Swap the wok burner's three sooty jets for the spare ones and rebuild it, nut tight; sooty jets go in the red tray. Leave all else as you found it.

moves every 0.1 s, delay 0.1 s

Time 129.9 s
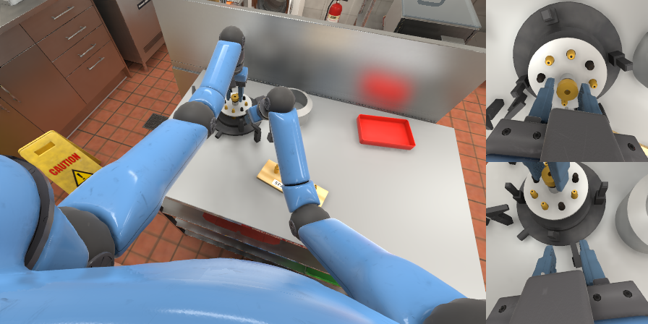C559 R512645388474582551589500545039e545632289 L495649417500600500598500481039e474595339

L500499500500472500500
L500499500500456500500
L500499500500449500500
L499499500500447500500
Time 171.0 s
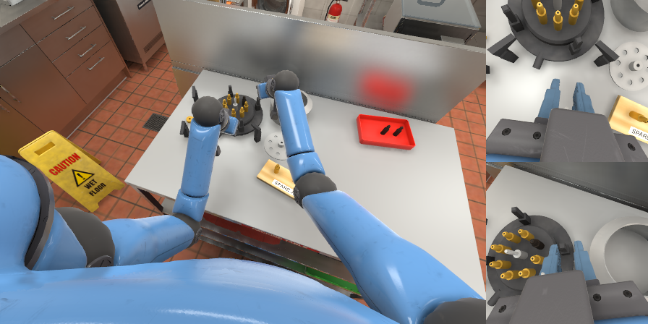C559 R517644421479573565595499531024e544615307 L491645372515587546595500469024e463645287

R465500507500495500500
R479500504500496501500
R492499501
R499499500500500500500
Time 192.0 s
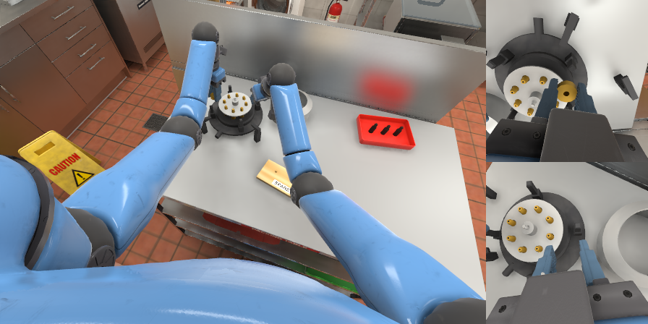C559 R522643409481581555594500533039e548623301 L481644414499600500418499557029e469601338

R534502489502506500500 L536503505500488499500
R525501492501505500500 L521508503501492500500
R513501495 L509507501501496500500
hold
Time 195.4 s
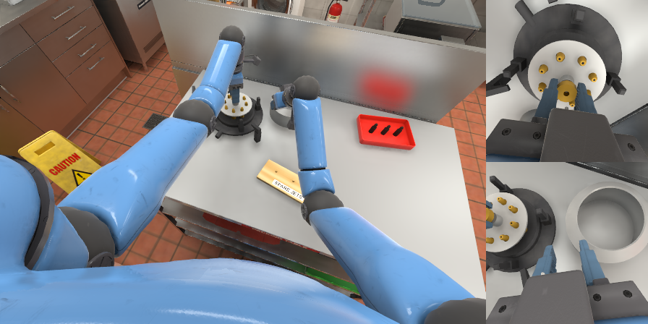C559 R536644404485580558597500525039e553628296 L495649417500600500497500600029e475595339

L501500498500553499500
L501500498500552499500
L501500498500552499500
L501500498500553499500
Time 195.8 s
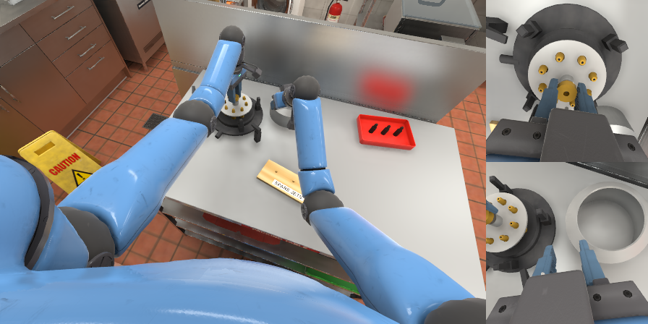C559 R536644404485580558597500525039e553628296 L495649417500600500570500572029e475595339

L500500497500553499500
L500500497500553499500
L500500497500553500500
L500500497500553500500
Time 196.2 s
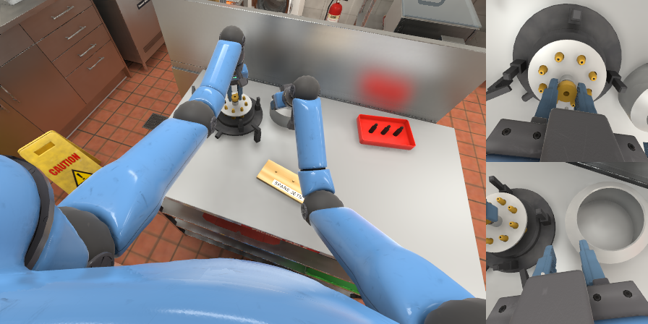C559 R536645404485580558597500525039e553628296 L495649417500600500600500499029e474595339

L499500497499553500500
L499500497499553500500
L499500497500553500500
L499499497500552500500
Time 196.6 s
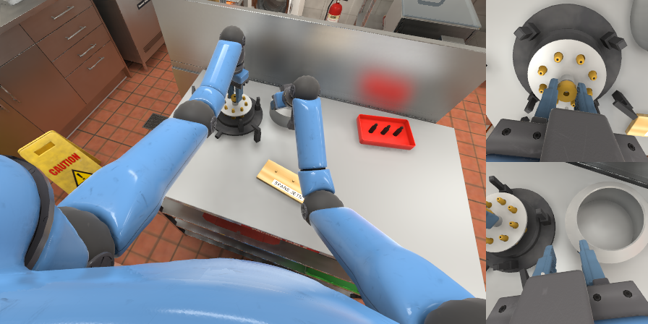C559 R536644404485580558597500525039e553628296 L495649417500600500568500427029e474595339

L498499497499552500500
L498499498500553500500
L498499498500553500500
L498499498500552500500
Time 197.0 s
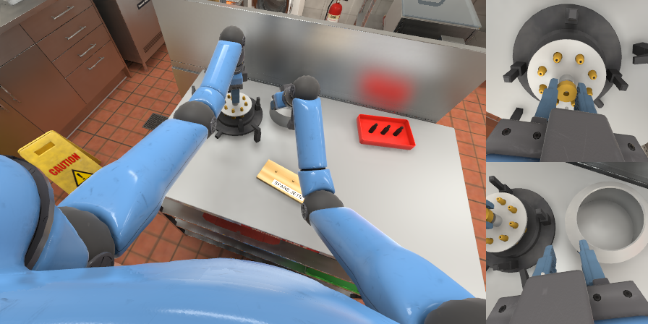C559 R536644404485580558597500525039e553628296 L495649417500600500494500400029e474595339

L498499499500553500500
L498499499500553500500
L498499499500552500500
L498499499500552500500
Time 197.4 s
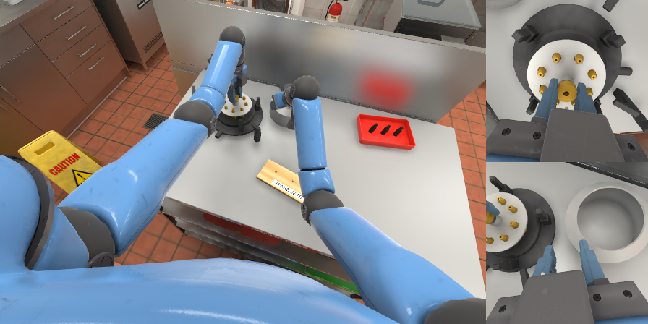C559 R536644404485580558597500525039e553628296 L495649416500600500424500435029e474595339

L498499500500553500500
L499499500500549500500
L499499500500530500500
L499499500500511500500
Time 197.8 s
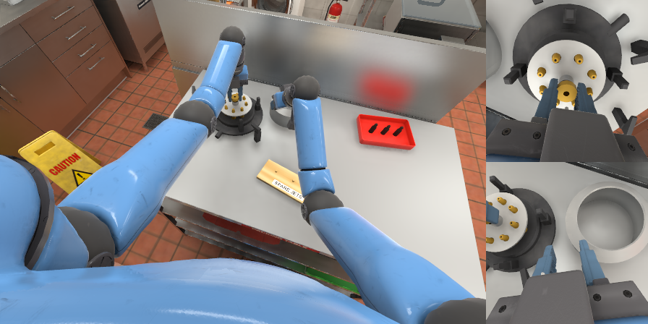C559 R536644404485580558597500525039e553628296 L495649416500600500400500503029e475595340

hold
hold
L499499500500499500510
L499499500500498500500
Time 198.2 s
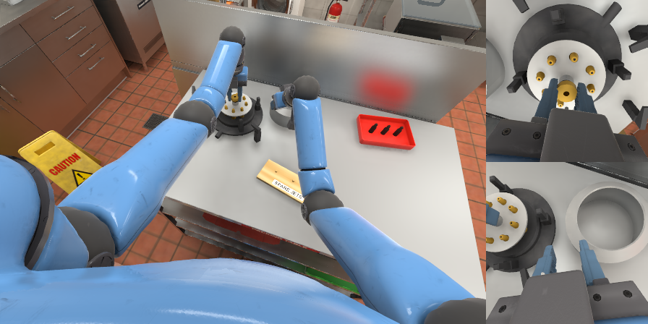C559 R536644404485580558597500525039e553628296 L495649416500600499400500507029e474595340

L499499500500495500500
L499499500500489500500
L500500500500472500500
L501500499500455500500
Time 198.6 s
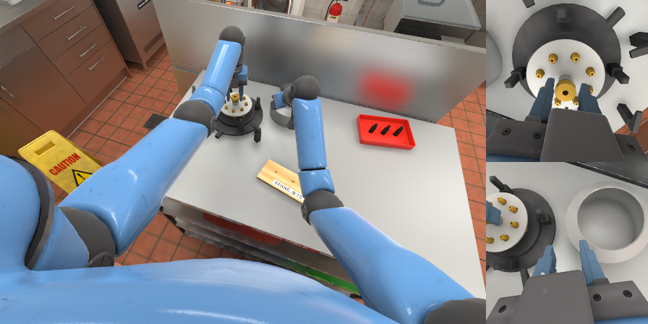C559 R536644404485580558597500525039e553628296 L495649417500600500401500484039e475595340

L501499499500447500500
L500500499500445500500
L500500500500445500500
L500500500500446500500
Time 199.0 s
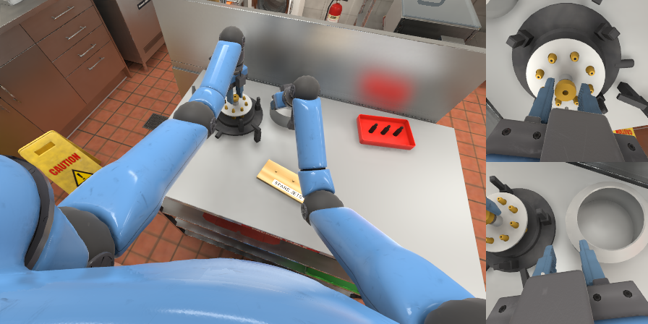C559 R536644404485580558597500525039e553628296 L495649416500600500444500417039e474595339

L500499500500446500500
L500499500499446500500
L500499500499445500500
L500499499500445501500
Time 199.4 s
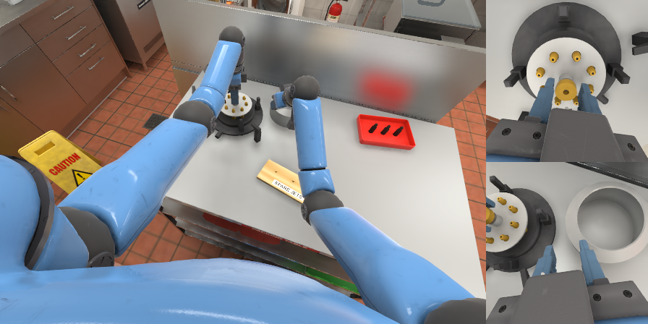C559 R536644404485580558597500525039e553628296 L495649417501600500524499403039e474595340

L500500499500446501500
L500500500500446500500
L500499500500445500500
L500500499500445500500
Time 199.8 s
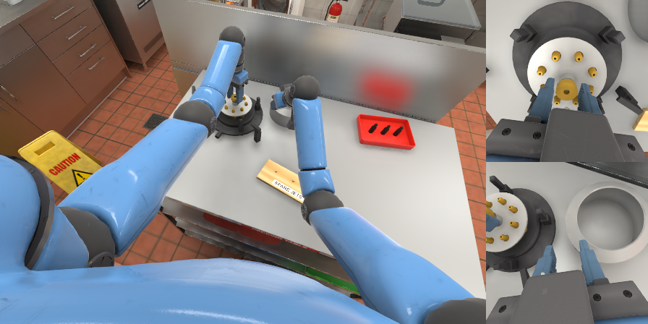C559 R536644404485580558597500525039e553628296 L495649417500600500588500453039e475595339

L500500499500446500500
L500500500500446500500
L500499500500446500500
L500499500500446500500
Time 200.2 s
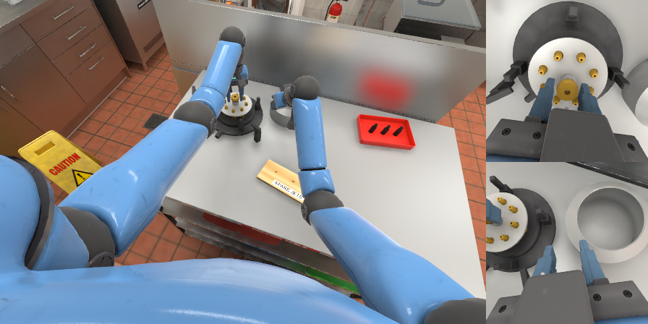C559 R536644404485580558597500525039e553628296 L495649416500600500594500533039e475595339

L500499500500445500500
L500499500500445500500
L500500499500446500500
L500500499500446500500
